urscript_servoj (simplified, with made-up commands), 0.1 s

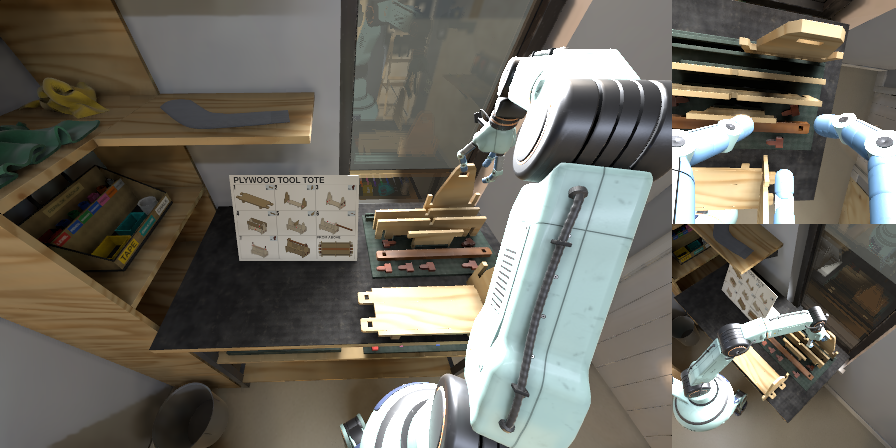R joints 44 28 68 1 68 89, 444 -429 313, 11 -18 -98, -67 -74 6, 59, tips 0 -38 146, 33 19 147, -32 19 146. Torso joints 302. Base. Camera 45 181 696, 65 -25 -72, -37 -93 0
servoj([0.7605, 0.4875, 1.1955, 0.0144, 1.1811, 1.5517])
rq_move(148)
set_thumb([0.000, -0.038, 0.146])
set_index([0.033, 0.019, 0.147])
set_middle([-0.032, 0.019, 0.146])
set_torso([0.302])
set_base([0.000, 0.000, 0.0000])

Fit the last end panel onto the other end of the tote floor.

servoj([0.7424, 0.5207, 1.1395, -0.0094, 1.1939, 1.7449])
rq_move(149)
set_index([0.032, 0.019, 0.146])
set_middle([-0.033, 0.019, 0.146])
set_base([0.000, 0.000, -0.0001])
